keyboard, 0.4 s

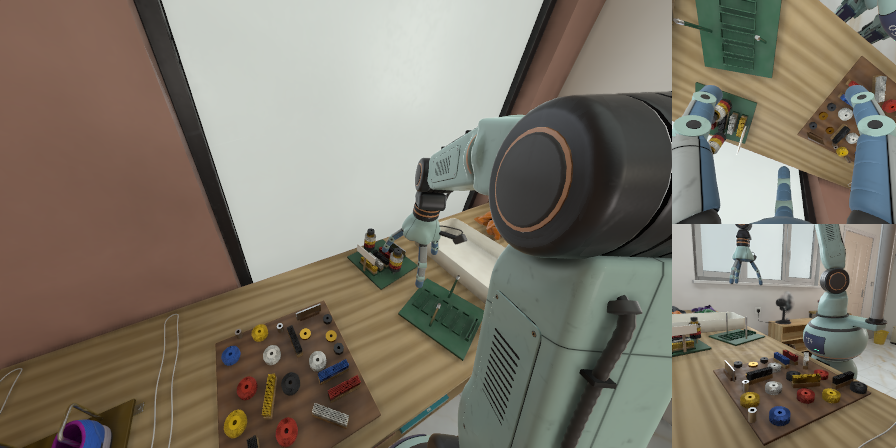R 215 447 454, 0 100 0, -90 0 -44, 142, tips 0 -82 147, 71 41 147, -71 41 147. Base. Camera 780, 0 58 81, 100 0 0

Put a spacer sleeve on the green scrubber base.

> a9 f5 x3 thumb 0 7 0 index -6 -3 0 middle 6 -3 0
